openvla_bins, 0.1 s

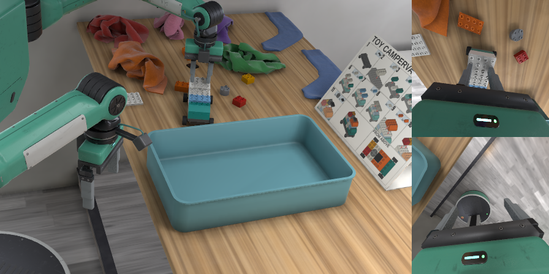R -210 95 1224, -10 81 57, -28 53 -80, 110. L -16 -181 1871, -10 81 57, 99 8 7, 38. Base. Camera 1025, 10 -81 -57

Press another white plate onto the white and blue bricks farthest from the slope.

128 128 128 128 128 128 255 128 122 124 127 128 128 90 128 128 128
